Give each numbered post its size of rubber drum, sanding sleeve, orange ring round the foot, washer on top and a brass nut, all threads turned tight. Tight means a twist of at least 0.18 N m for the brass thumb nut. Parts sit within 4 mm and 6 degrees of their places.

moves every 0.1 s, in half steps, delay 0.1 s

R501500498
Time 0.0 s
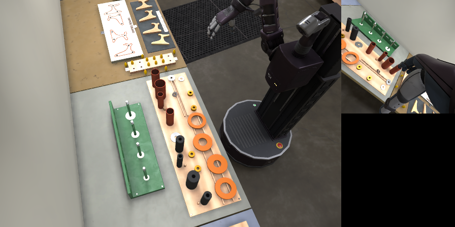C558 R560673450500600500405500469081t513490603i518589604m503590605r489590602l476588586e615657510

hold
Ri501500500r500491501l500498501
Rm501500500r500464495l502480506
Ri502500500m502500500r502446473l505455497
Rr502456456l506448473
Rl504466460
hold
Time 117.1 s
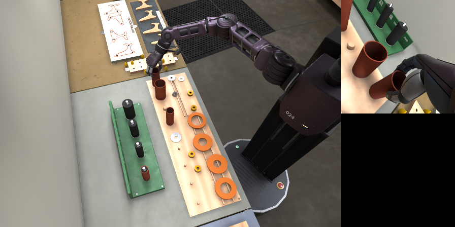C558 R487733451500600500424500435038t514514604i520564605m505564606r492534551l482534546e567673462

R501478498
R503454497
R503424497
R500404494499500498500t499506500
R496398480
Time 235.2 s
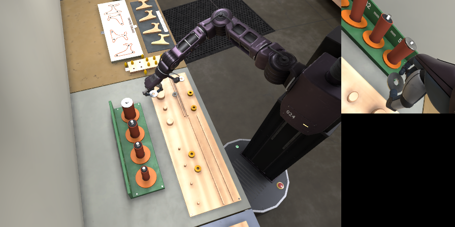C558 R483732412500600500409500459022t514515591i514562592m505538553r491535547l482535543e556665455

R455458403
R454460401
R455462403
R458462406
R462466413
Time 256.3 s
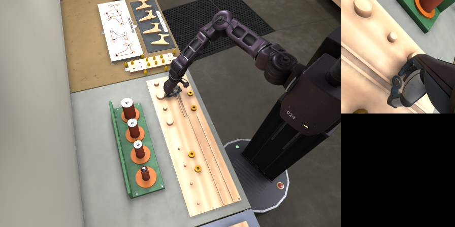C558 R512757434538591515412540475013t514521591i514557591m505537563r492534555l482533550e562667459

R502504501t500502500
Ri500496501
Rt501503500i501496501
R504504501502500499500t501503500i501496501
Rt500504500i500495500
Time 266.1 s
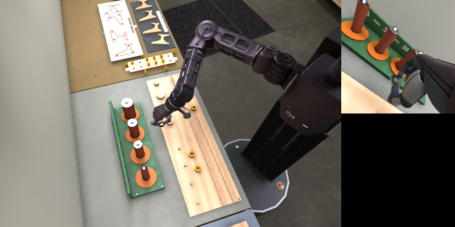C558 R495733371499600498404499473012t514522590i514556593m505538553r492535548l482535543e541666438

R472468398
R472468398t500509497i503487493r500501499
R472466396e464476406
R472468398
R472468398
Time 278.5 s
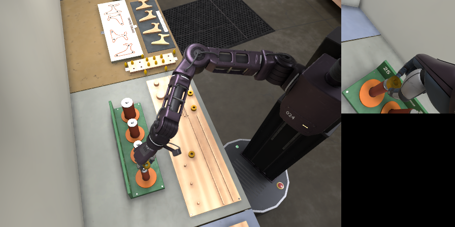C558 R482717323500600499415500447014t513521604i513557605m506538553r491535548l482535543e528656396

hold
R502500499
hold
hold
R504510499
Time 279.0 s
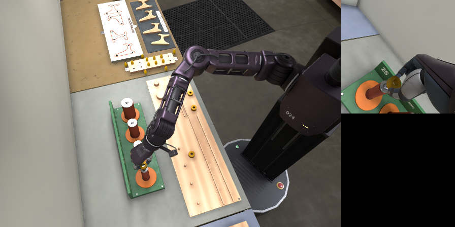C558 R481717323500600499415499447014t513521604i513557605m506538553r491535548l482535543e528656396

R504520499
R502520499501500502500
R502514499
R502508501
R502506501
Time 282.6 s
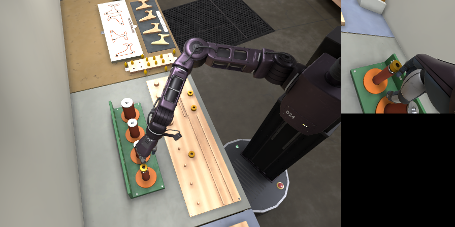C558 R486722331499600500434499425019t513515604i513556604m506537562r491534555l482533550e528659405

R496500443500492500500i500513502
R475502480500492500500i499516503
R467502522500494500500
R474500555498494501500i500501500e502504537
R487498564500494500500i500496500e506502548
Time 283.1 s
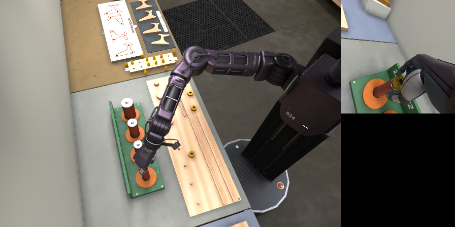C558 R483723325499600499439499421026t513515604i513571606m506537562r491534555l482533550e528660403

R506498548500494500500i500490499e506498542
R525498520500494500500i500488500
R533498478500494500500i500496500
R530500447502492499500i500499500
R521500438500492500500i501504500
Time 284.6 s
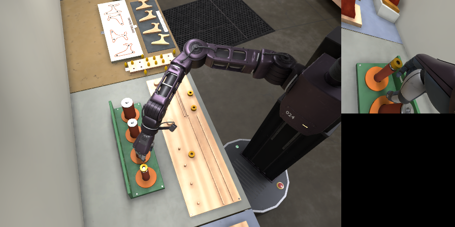C558 R484723336500600499453499412022t513515604i513562605m506537562r491534555l482533550e529662411

hold
hold
hold
R516496456
R526496417
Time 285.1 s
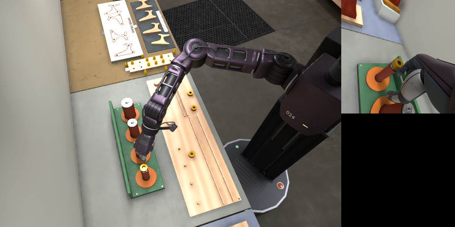C558 R484723335500600499453499412023t513515604i512564605m506537562r491534555l482533550e529662409

R516496425
R491500455i499513502
R468502503i499513501
R464500542i500504500
R476498559i500499500
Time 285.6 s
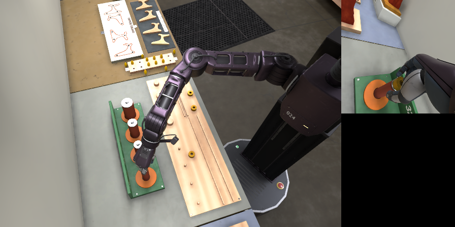C558 R483723325500600499453499412025t513515604i513568605m506537562r491534555l482533550e528663402

R492498559
R516498533i500488500
R534498496501500502500e503484510
R539498462i500499500
R533498442
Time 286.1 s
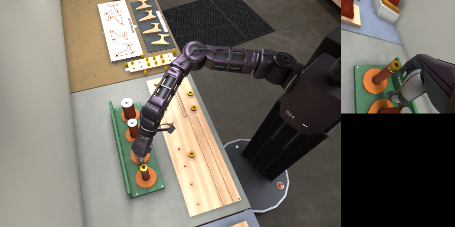C558 R484723333499600499453499412021t513515604i512560605m506537562r491534555l482533550e529661407

R518500441i500508501
R495502456i500514502
R473502493i499514501
R463500532i500505500
R471498556i500499500
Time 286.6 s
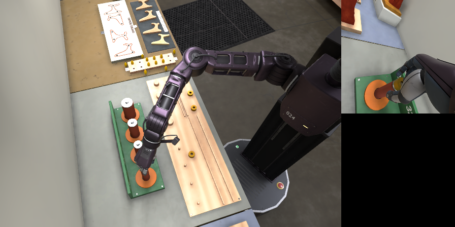C558 R483723324499600499453499412025t513515604i513568605m506537562r491534555l482533550e528663401

R484498561i499494500
R510500541i500488500
R529498508i500490500
R537498470i500498500e499486490
R536498446i500501500
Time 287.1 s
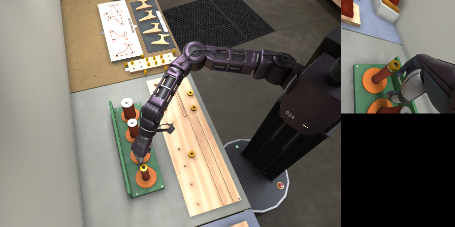C558 R483723333499600499453498412022t513515604i512561605m506537562r491534555l482533550e529662408

R524500441
R504502449i500513502
R478502483i499515502
R464500521i499508500
R468498549i499500500
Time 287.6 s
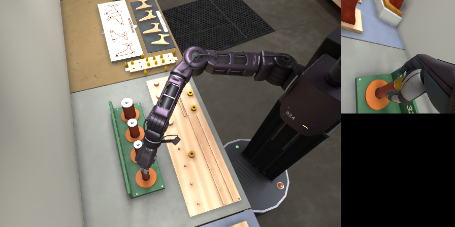C558 R484723324499600499453499412024t513515604i513567606m506537562r491534555l482533550e528663401

R481498562i500495500
R506500555i500489500
R530498537i501488499
R528498517i500497499
hold
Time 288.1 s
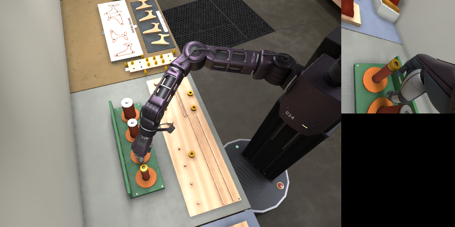C558 R483723336499600499453498412022t513515604i513562605m506537562r491534555l482533550e529663411

R504500499
Ri500501501
hold
R504498486e499492488
R507500458
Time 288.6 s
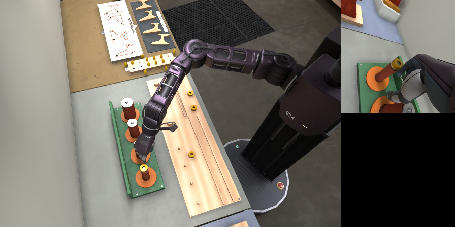C558 R484723336499600499453499412023t513515604i512564606m506537562r491534555l482533550e529663410

R515500437
R527500430
R519500436i500514502
R484502459i499517502
R466502489i500505500
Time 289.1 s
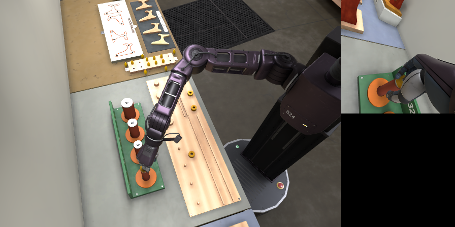C558 R487723322499600499453499412023t513515604i513563606m506537562r491534555l482533550e528662399

R469500509i500499500
R483498513
R494498508
hold
hold
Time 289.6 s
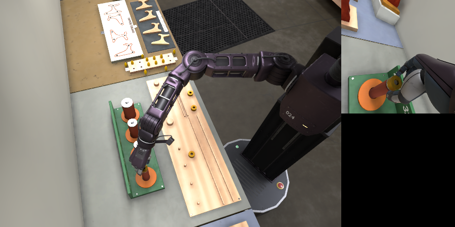C558 R481724323499600499453499412023t513515604i513564606m506537562r491534555l482533550e527664398

hold
Rt500505501i500494500
R504498499
Rt500505500i500494500
Rt500506500i500499500
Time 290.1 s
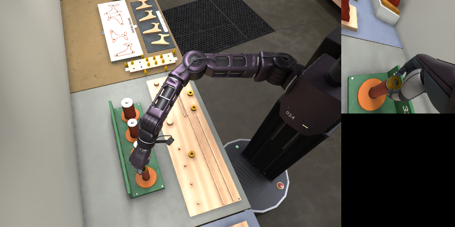C558 R481724323499600499453499412017t513519605i513560606m506537562r491534555l482533550e527664398

Rt500506500
Rt500508498i501490498
Rt502523492i504473491m500500498r500500498l500500498
Rt505536482i507461480m500500497
R504498499500502500500t505539479i506459476r500500497l501500498
R506498498500516500500t507540478i504460475m500500497l501501498
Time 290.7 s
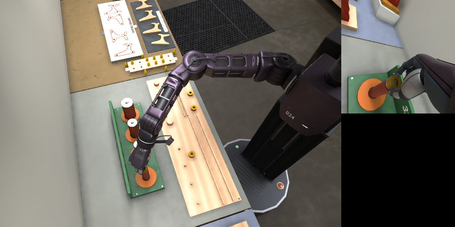C558 R481724323499600499453499412012t511523604i514557606m506537560r492534553l482533548e527664398

R504498499500532500500m500500497r500500498e501474496
R502498499500540500500r500500498l500500498
R502498499500542500500m500500497r500500498l500500498
R502498499500542500500
R502498499500542500500m500500498r500500498l500500498
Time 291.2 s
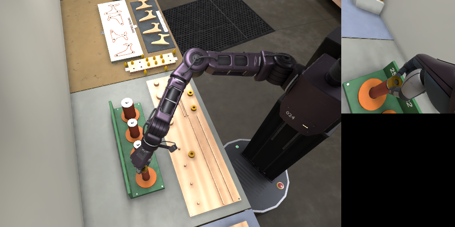C558 R481724323499600499427499432011t512523604i513558605m506537556r492534550l482534546e528659396

R502498499500542500500m500500498r500501498
R502498499499542498500
R500498500499544498500
R500498500500542500500m500501499r500501499l500501499
R502498499500532500500
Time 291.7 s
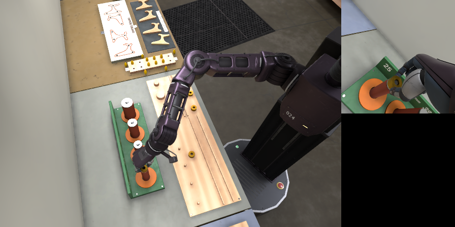C558 R481724322500600499407499462011t509523604i514557605m506537554r492535548l482534544e528658391

R502498501500522500500t512539478i507460476r500501499
R501498502500516500500
R501498502500514500500
R501498502500514500500
R502498501500516500500t514540478i507460477r500501499l500501499
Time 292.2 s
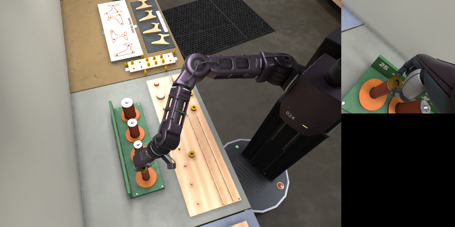C558 R481724322499600499403499477012t509523604i514557605m506538553r492536548l482534543e528658389

R501498504500516500500
R501498504500514500500e501496489
R501498504500514500500
R502498501500498500500t514540477
hold
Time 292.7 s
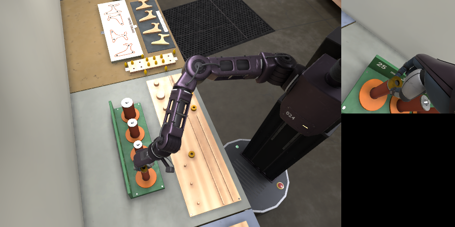C558 R481724322499600498401499485012t509523604i514557605m506538553r492536547l481535542e528658387

R502498501
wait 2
Rt511534484i505465483
Rt505514496i501486496
Rt500499500i500501500
Rt500497500i500503500
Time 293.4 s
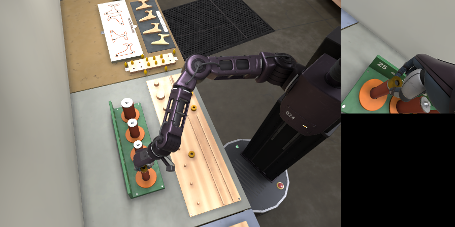C558 R481724322499600498402499483014t510522604i514558605m506538553r492536547l481535542e528658387

Rt501496500i500505500
Rt502491500i499508500m500499504r500500501l500499501
Rt503493500i499508500m500499506r500498505l501498504
Rt502496500i499502500m500499506r500498504l501497504
Rt501500500i499498500m500500505r500498506l501499505
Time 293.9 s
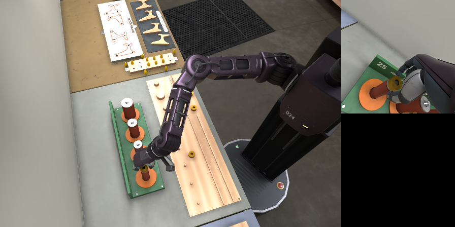C558 R481724322499600498401499483026t512513604i513567605m506537558r492535550l482533546e528658387

hold
Rm500500502r500500504
Rr500500502l500500502
Rm500500501
hold
R504488499
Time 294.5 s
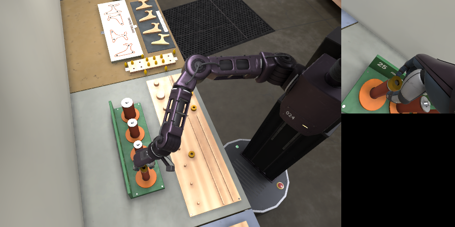C558 R481724322500600498401499483024t512514604i513564605m506537562r492534555l482533550e528658387

R504470499
R505454503t500499500i500502500
R510446507500498500500
R527462515500492500500
R552490527500480500500
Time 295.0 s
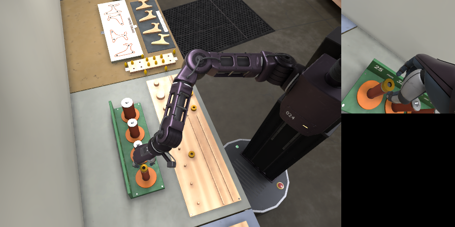C558 R483715324499600498402499481025t512513604i513565605m506537562r492534555l482533550e528653392

R569520536500472500500
R579540544502466499500
R582550545502464499500e505516567
R581554543502462499500e508518562
R581556543500462500500e510526562
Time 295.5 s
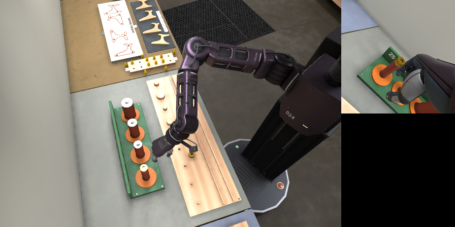C558 R502724334499600499412499453025t512513604i513566605m506537562r492534555l482533550e529656409

R581558543500462500500e512540561
R579560544502464499500e514546561
R577560544502464499500e514538556
R574558541501464498500
R569554536501466498500
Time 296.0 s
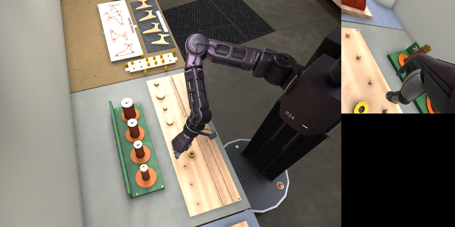C558 R522739345499600500431499427025t512513604i513566605m506537562r492534555l482533550e533666423

R556548529500474500500e516534535
R539536520500484500500
R522522510
R509510504
R502502499500500500500
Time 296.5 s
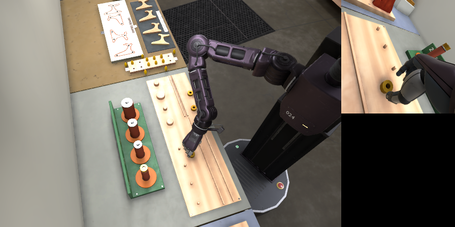C558 R531748350500600500442500419025t512513604i513566605m506537562r492534555l482533550e535671427

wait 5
R501500498
hold
hold
R502510499
R502522499
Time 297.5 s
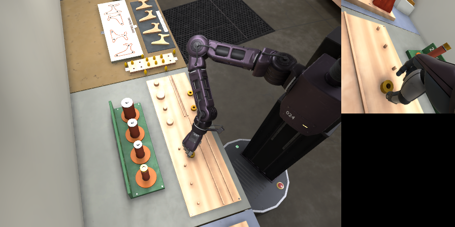C558 R530748350500600500441500419025t512513604i513566605m506537562r492534555l482533550e535671427

R502528499
R501526498t500505500i500495500
R502522499
R502518499t500505500i500495500
R502510499t500504500i500494500
